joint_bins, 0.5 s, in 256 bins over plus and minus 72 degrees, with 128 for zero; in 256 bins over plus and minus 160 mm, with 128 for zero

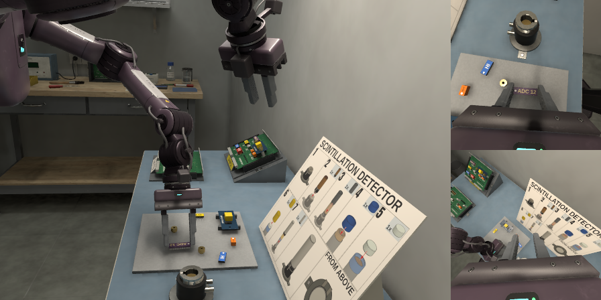R joints 99 62 -83 105 -74 1 -77, 568 -233 1191, 43 26 -87, 52 -85 0, 31. L joints 66 5 -107 68 -41 3 -130, 428 -135 838, -9 -48 -87, -98 18 0, 49. Torso joints 844. Base. Camera 226 -865 1321, 37 87 -32, 93 -38 4

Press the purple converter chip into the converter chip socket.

128 128 128 128 128 128 128 71 131 149 136 155 127 112 148 91 128 128 128 128
